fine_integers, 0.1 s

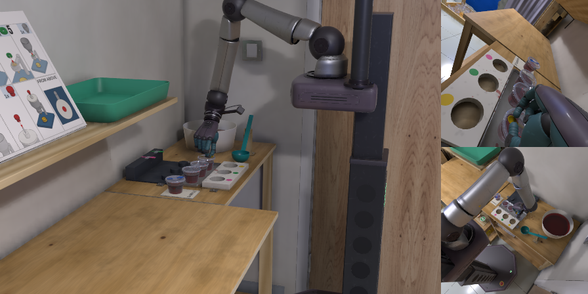R 464 0 44, -1 6 -100, 5 100 5, 2, tips 18 34 106, 18 57 108, 6 44 67, -10 41 60, -21 40 54. Base. Camera -175 1931 644, 29 -92 -26, -96 -30 0
46367,40,4393,-783,-31313,-863,178,1762,3381,10562,1841,5750,10768,641,4367,6699,-980,4075,5972,-2133,4011,5394,0,0,0

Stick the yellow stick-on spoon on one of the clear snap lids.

46367,44,4396,-780,-31313,-865,715,1763,3069,10666,1790,6214,10765,634,4367,6744,-994,4103,5979,-2066,3956,5464,-6,8,0
